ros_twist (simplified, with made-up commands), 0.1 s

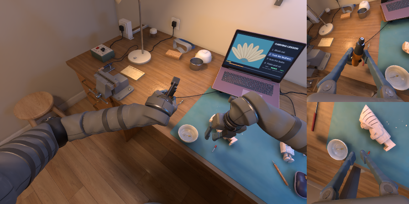R 426 -213 73, 16 13 -98, -5 -99 -14, 16. L 564 -25 154, 79 -16 -59, -45 -81 -37, 31. Camera 97 6 663, 64 5 -76, 8 -100 0

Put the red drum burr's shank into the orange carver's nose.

right_twist: {linear: {x: -0.010, y: -0.033, z: -0.011}, angular: {x: -0.11, y: 0.23, z: -0.63}}
right_gripper: {position: 0.016}
left_twist: {linear: {x: 0.000, y: 0.000, z: 0.000}, angular: {x: 0.00, y: 0.00, z: 0.00}}
left_gripper: {position: 0.000}
